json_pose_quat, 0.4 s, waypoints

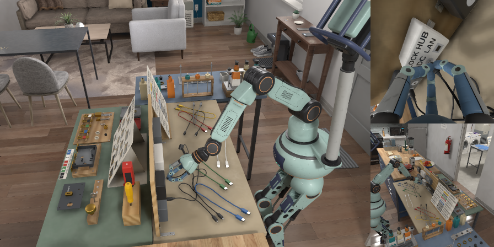R 672 178 940, 80 2 -61, -61 -1 -80, 3, tips 0 -4 144, 11 5 147, -12 4 146. Base. Camera 706 1237 1965, -9 -82 -57, -99 12 -2
{"arm": {"position": [0.672, 0.178, 0.940], "rotation": [0.319, -0.639, 0.629, -0.309], "gripper": 0.003, "thumb": [0.000, -0.004, 0.144], "index": [0.011, 0.005, 0.147], "middle": [-0.012, 0.004, 0.146]}, "base": [0.000, 0.000, 0.000]}

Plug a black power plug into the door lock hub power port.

{"arm": {"position": [0.678, 0.178, 0.939], "rotation": [0.319, -0.638, 0.628, -0.310], "gripper": 0.000, "thumb": [0.000, 0.003, 0.140], "index": [-0.009, -0.004, 0.135], "middle": [0.007, -0.004, 0.135]}}
